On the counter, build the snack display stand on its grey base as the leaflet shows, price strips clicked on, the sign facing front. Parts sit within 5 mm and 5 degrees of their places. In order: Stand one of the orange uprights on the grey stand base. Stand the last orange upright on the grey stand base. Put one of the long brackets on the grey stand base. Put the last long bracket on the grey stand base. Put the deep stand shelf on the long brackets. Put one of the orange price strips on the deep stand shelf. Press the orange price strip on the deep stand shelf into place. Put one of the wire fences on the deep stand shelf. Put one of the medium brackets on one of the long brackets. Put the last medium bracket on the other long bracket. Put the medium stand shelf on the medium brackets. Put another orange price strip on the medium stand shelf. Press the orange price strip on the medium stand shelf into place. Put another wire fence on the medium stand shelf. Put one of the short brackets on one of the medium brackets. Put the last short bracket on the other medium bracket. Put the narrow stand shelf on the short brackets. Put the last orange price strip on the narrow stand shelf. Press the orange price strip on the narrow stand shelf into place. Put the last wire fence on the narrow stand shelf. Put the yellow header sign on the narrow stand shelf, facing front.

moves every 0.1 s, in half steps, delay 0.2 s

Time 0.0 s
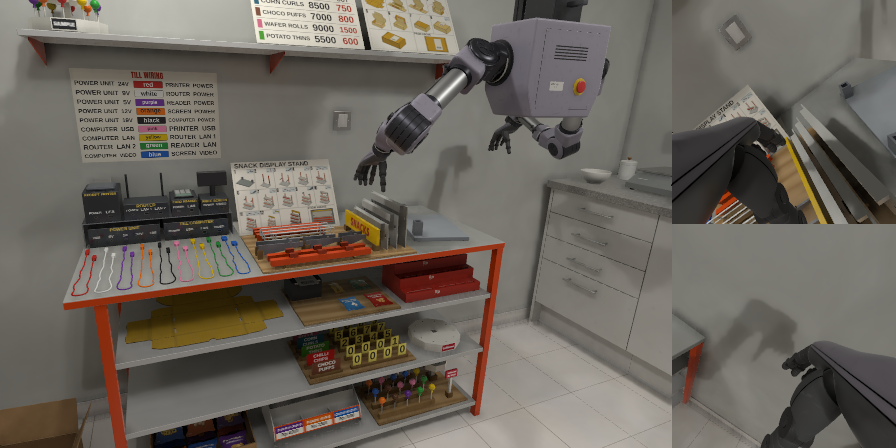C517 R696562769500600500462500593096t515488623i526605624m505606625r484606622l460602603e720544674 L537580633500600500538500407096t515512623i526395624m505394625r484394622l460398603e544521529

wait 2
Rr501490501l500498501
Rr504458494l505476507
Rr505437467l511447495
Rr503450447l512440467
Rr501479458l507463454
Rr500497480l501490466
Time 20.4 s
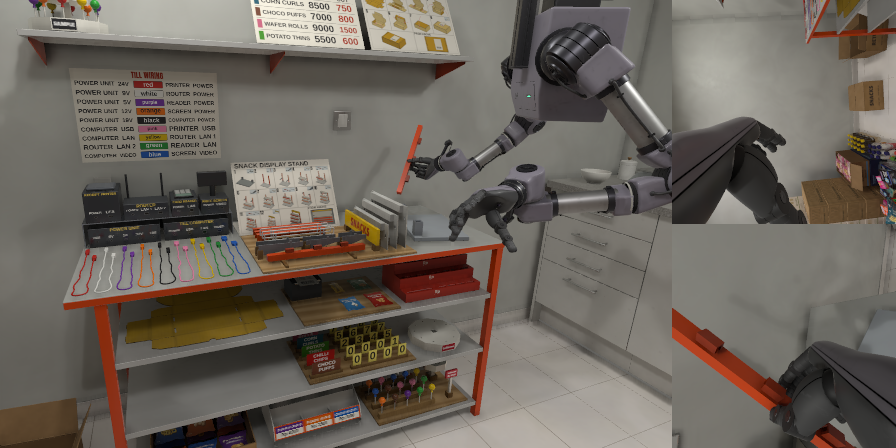C517 R581572717408493538526562574013t515530624i521559625m505558625r488543556l472540551e684521673 L574569454483551416598521493096t515512623i526395624m505394625r484394622l460398603e684540476

R496504507533480493500i498474487m500479488
R496504507533480493500
R496502507533480493500
R494502506534480492500
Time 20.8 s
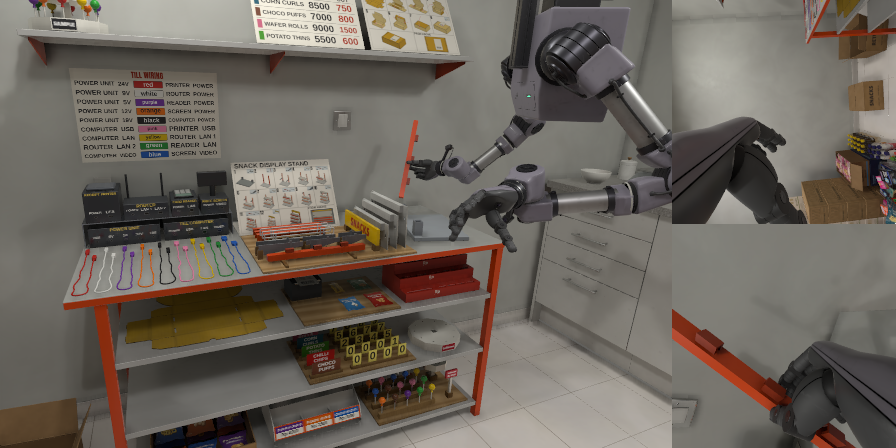C517 R580573718403490522516541590013t515530624i521559625m505558625r488543556l472540551e683523673 L574569454483551416598521493096t515512623i526395624m505394625r484394622l460398603e684540476

R494502506533482493500
R494502506530482493500
R494502506527482493500
R496502504524484493500
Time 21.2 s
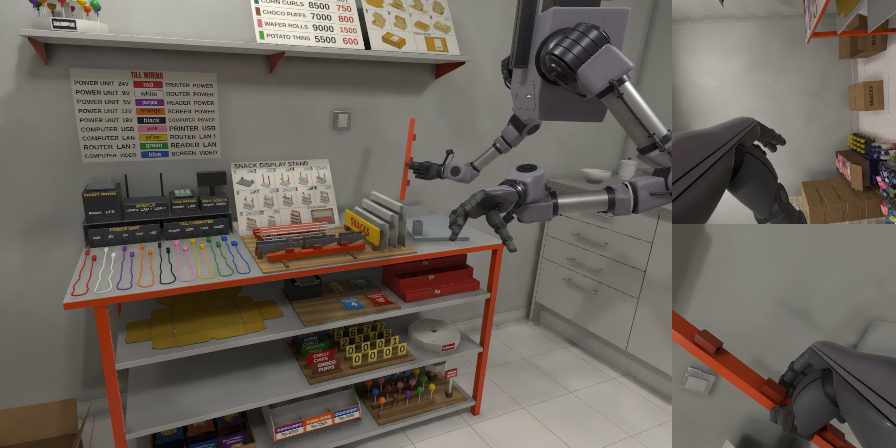C517 R579574718401491506504517598013t515530624i521558625m505558625r488543556l472540551e680524675 L574569454483551416598521493096t515512623i526395624m505394625r484394622l460398603e684540476

R496502501518488496500
R497502500513492496500
R499500501507494499500
hold
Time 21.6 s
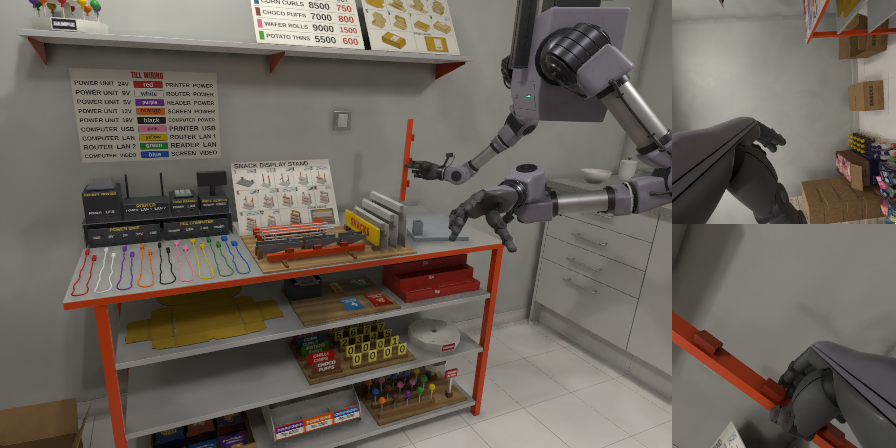C517 R578575718400495493493500600013t515530624i521558625m505558625r488543556l472540551e677524676 L574569454483551416598521493096t515512623i526395624m505394625r484394622l460398603e684540476

R500500500500500500500
hold
hold
hold
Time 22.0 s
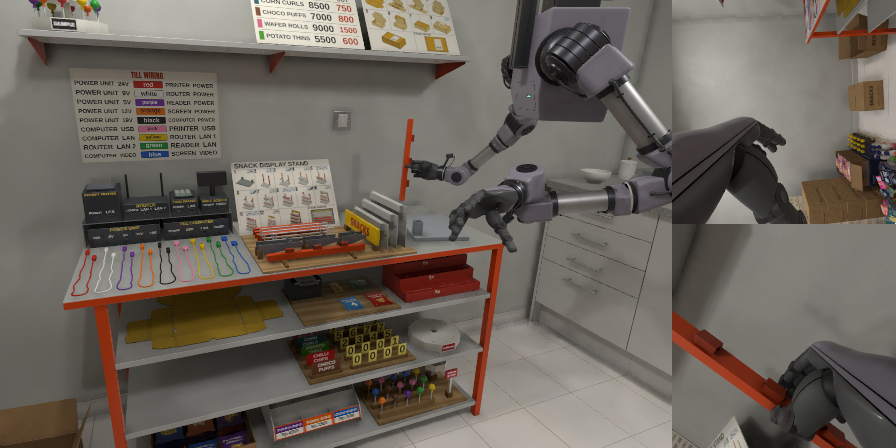C517 R578575719400496491491497600013t515530624i521558625m505558625r488543556l472540551e677524676 L574569454483551416598521493096t515512623i526395624m505394625r484394622l460398603e684540476

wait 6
R499498501
R497498500
R497498500
hold
hold
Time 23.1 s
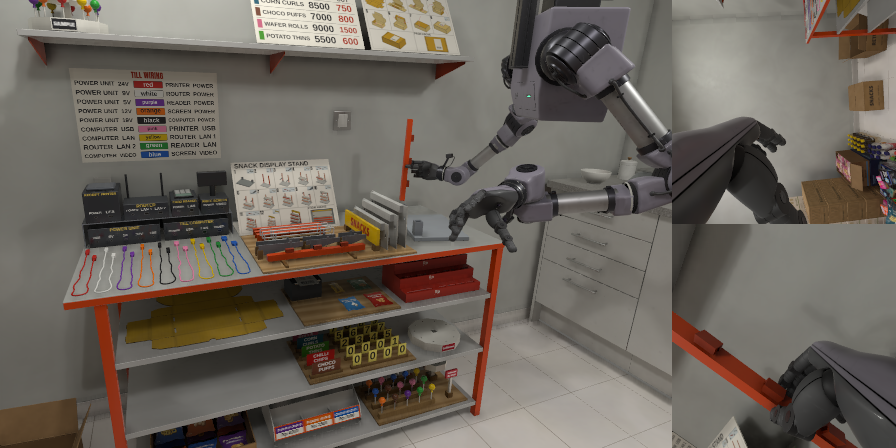C517 R578575718400497491491497600013t515530624i521558625m505558625r488543556l472540551e677524676 L574569454483551416598521493096t515512623i526395624m505394625r484394622l460398603e684540476

R497510500500502497500
R496520499499502496500
R497524497499502496500
R500522500
R501520501
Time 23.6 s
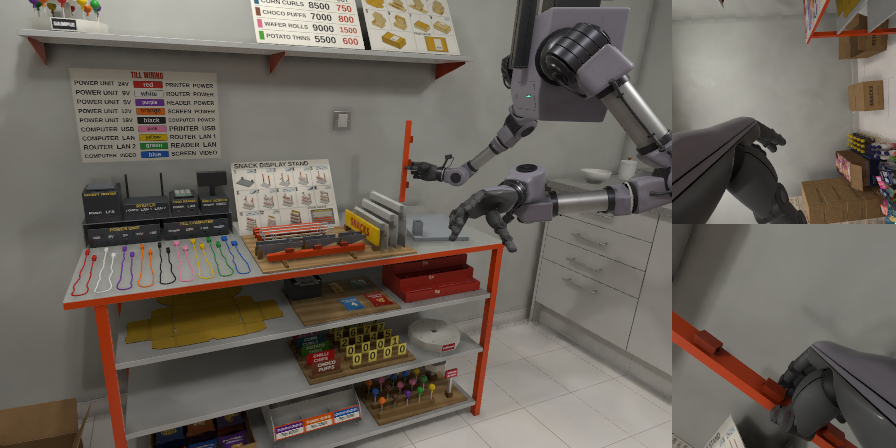C517 R577577718400498492492498600013t515530624i521558625m505558625r488543556l472540551e676525675 L574569454483551416598521493096t515512623i526395624m505394625r484394622l460398603e684540477

R500516500
R500510500
hold
hold
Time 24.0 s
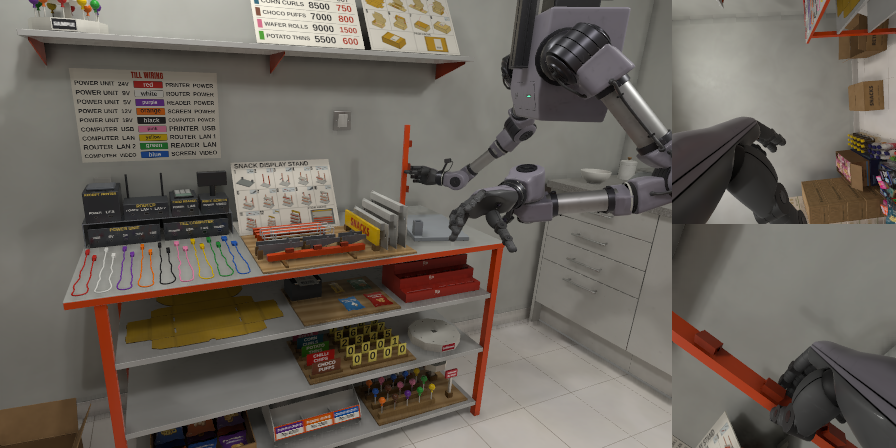C517 R577581718400499492492498600013t515530624i521558625m505558625r488543556l472540551e675529673 L574569454483551416598521493096t515512623i526395624m505394625r484394622l460398603e684540477

hold
R500510500
R500522500
R500528500
R500528500
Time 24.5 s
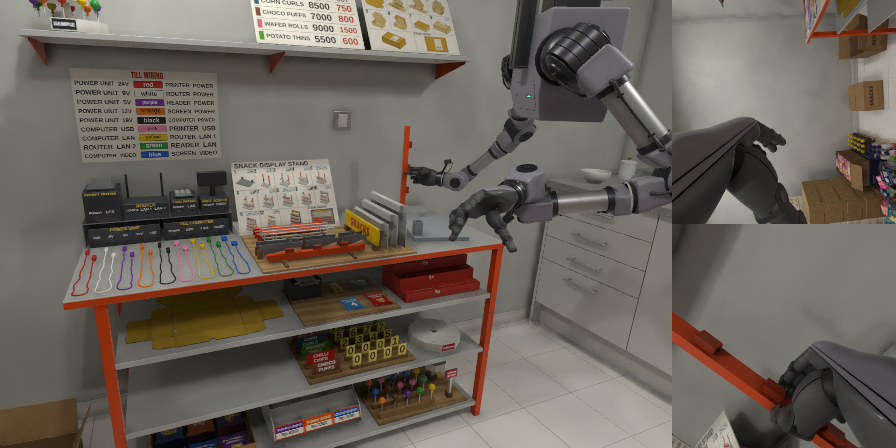C517 R577583718400499492492498600013t515530624i521558625m505558625r488543556l472540551e675530673 L574569455483551416598521493096t515512623i526395624m505394625r484394622l460398603e684540476

R499528501
R500528500
R500528500
R500524500
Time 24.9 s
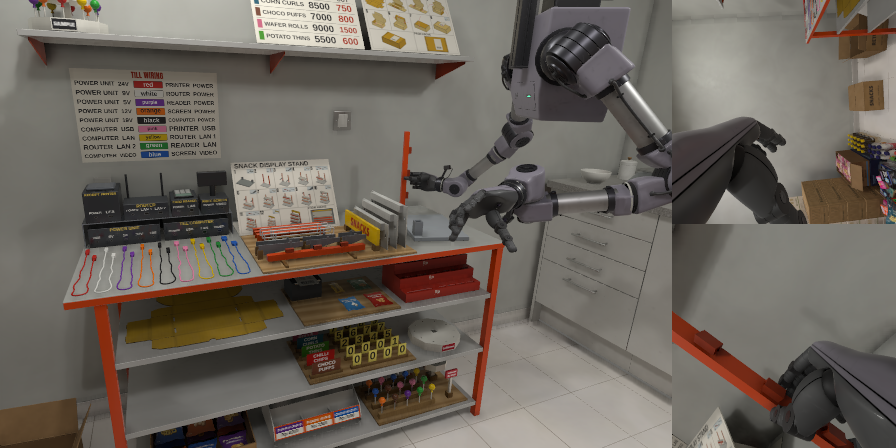C517 R577589718400499492492498600013t515530624i521558625m505558625r488543556l472540551e672535670 L574569454483551416598521493096t515512623i526395624m505394625r484394622l460398603e684540477

R499514501
hold
R500500500
hold
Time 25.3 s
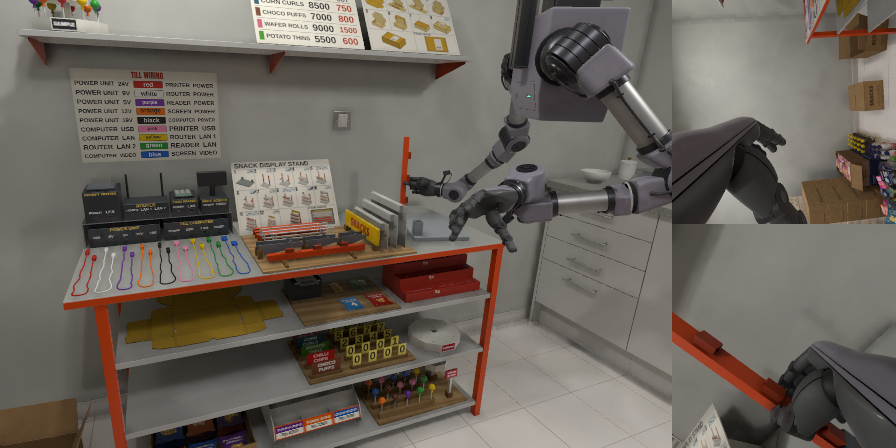C517 R577594718400499492492498600013t515530624i521558625m505558625r488543556l472540551e668538667 L574569454483551416598521493096t515512623i526395624m505394625r484394622l460398603e684540476

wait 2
Rt503523492i499486494m500489495
Rt499500500i500499500m500499500
Rt500499500i500501500m500501500
hold
Rt500501500i500501500m500501500
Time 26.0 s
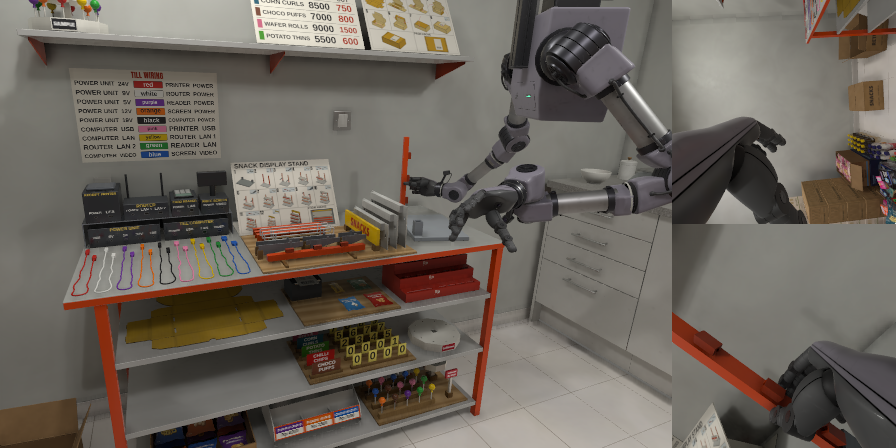C517 R577594718400499492493498600015t515529624i521559625m505559626r488543556l472540551e669538667 L574569455483551416598521493096t515512623i526395624m505394625r484394622l460398603e684540476

Rt500500499i500501500m500501500
Rt500497499i500505499m500505499
Rt500494499i501510499m500510499r500498505l500499504
Rt500495501i501508500m500508500r500497506
Rt500499501r500497507l500499505
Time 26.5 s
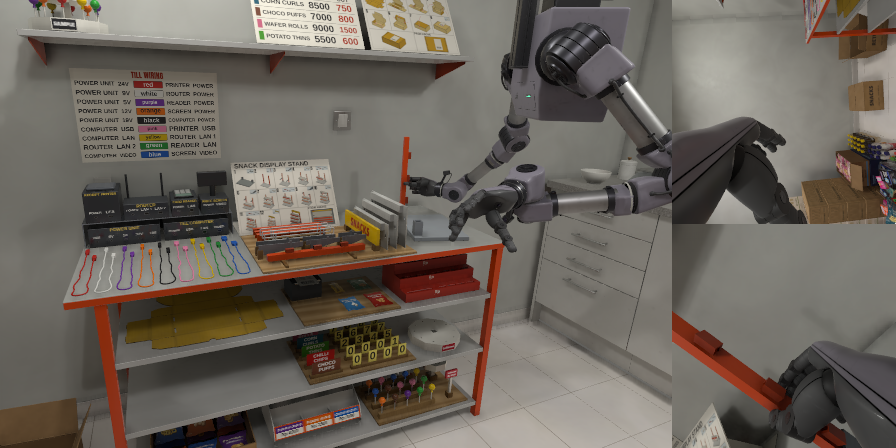C517 R577594718400499492492498600020t515527624i522562625m505562626r488543556l472540551e669538667 L574569454483551416598521493096t515512623i526395624m505394625r484394622l460398603e684540476

Rr500499505l500499504
Rt500502500r500500504l500499504
Ri500499500
Rl500499501
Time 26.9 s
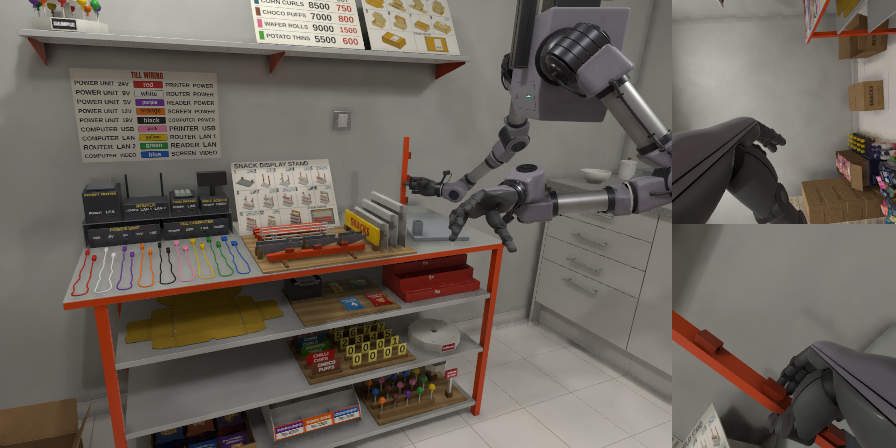C517 R577594718400499492493498600032t515523624i523570625m505570625r489539563l473539557e669538667 L574569454483551416598521493096t515512623i526395624m505394625r484394622l460398603e684540476

hold
R510500501
R527502501
R545502503
R554500503
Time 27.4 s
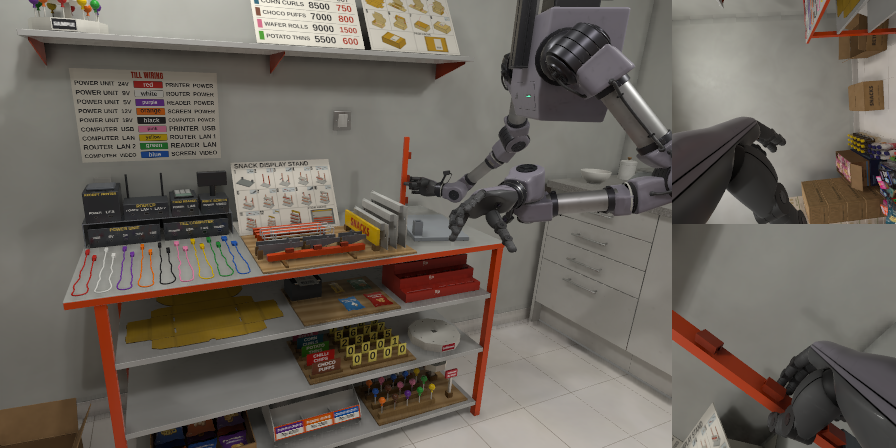C517 R578594718400499493493498600031t515524624i522569625m505570625r489540566l473537559e669538667 L574569454483551416598521493096t515512623i526395624m505394625r484394622l460398603e684540476

R558496496497502503500
R562492480490508507500
R551488466484514510500
R526484458480520511500
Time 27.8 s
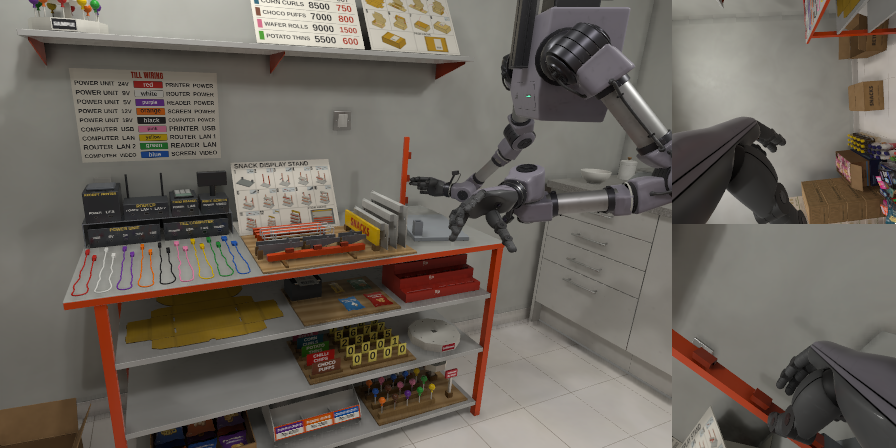C517 R588593719400499493493499600031t515524624i522569625m505570625r489540566l473537559e675535668 L574569455483551416598521493096t515512623i526395624m505394625r484394622l460398603e684540476

R501478459477522514500
R490478462473522516500
R486478466473522516500
R483478469472522514500
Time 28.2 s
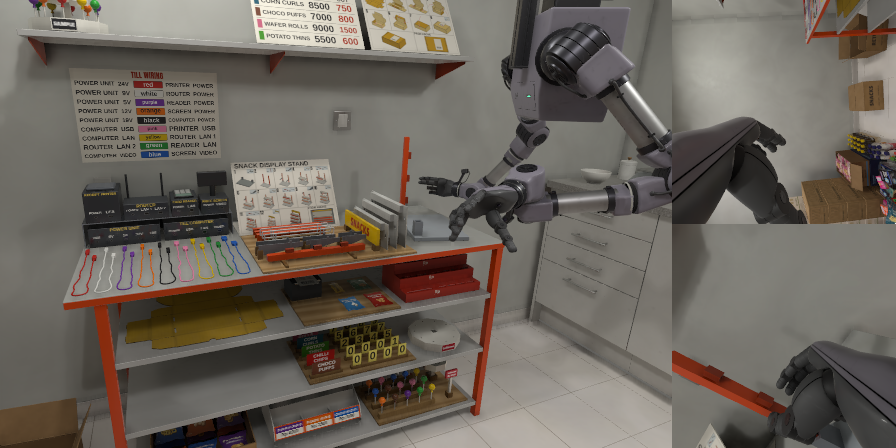C517 R595590711401491507506513599031t515524624i522569625m505570625r489540566l473537559e685532664 L574569454483551416598521493096t515512623i526395624m505394625r484394622l460398603e684540476

R479478473472520514500
R479478476472518514500
R479478479472516514500
R480478480469516514500
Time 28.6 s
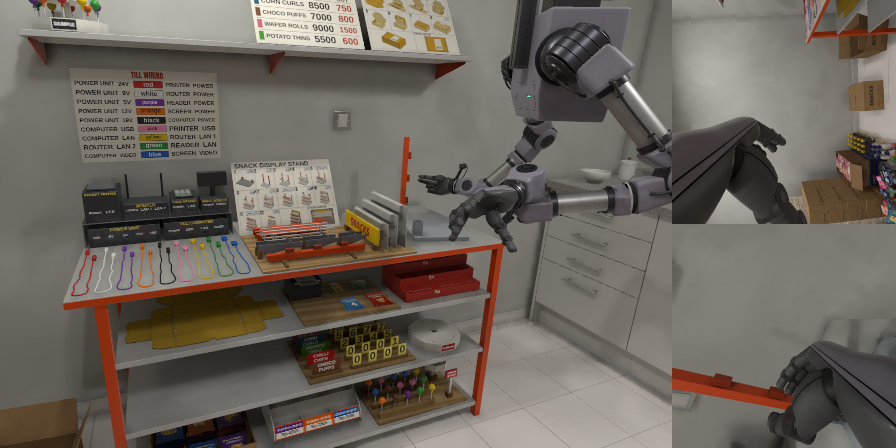C517 R592585706404485525519534592031t515524624i522569625m505570625r489540566l473537559e689534659 L574569454483551416598521493096t515512623i526395624m505394625r484394622l460398603e684540476

R479480482469514514500
R477480483469514514500
R477482483469514514500m500499500
R476484484469514514500t501505499i500498500m500497499
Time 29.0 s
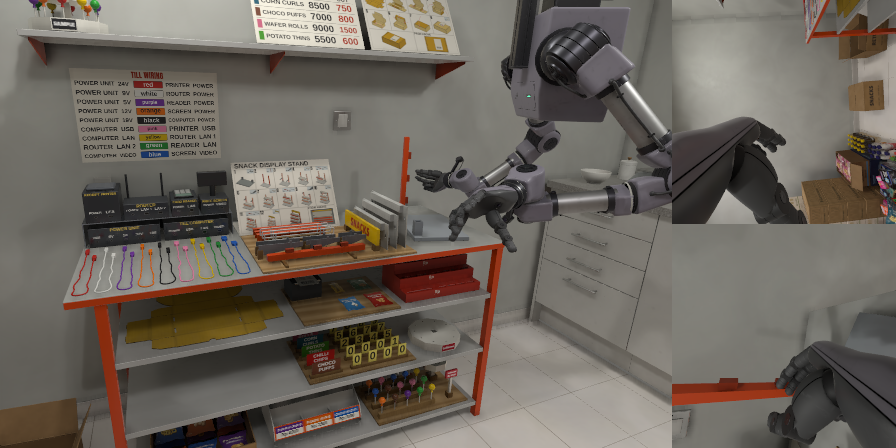C517 R588580702409483539524555580031t515524624i522569625m505570625r489540566l473537559e690536654 L574569455483551416598521493096t515512623i526395624m505394625r484394622l460398603e684540476

R476484484467512516500t500501500i500499500m500498500
R476486484467512516500t500503500i500499500m500498500
R476488484467510513500t501508499i500496499m500496499r500501498l500500498
R475490483467510513500t500500501i500500501m500501500r500500501l500500501
